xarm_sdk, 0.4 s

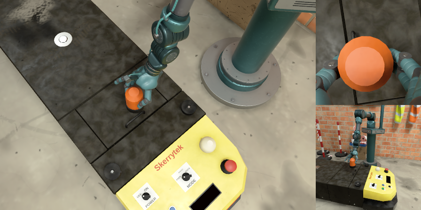R 577 408 444, 43 33 -84, 60 -80 0, 62, tips 0 -45 144, 35 84 143, 12 35 146, -12 36 147, -35 78 145. Camera 482 829 1350, 0 -40 -92, -100 -6 3
arm.set_servo_cartesian([576.7, 407.8, 443.9, -179.8, -32.5, 36.9])
arm.set_gripper_position(419)
arm.move_thumb(0.0, -44.9, 144.4)
arm.move_index(34.5, 83.6, 142.6)
arm.move_middle(11.5, 34.7, 146.5)
arm.move_ring(-11.5, 36.1, 146.5)
arm.move_little(-34.5, 78.5, 145.2)

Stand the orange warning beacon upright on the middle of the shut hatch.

arm.set_servo_cartesian([638.4, 386.2, 399.9, -180.1, -32.6, 32.3])
arm.set_gripper_position(321)
arm.move_thumb(0.0, -27.5, 142.4)
arm.move_index(34.5, 79.9, 144.5)
arm.move_middle(11.5, 22.1, 144.2)
arm.move_ring(-11.5, 22.4, 144.3)
arm.move_little(-34.5, 78.1, 145.4)
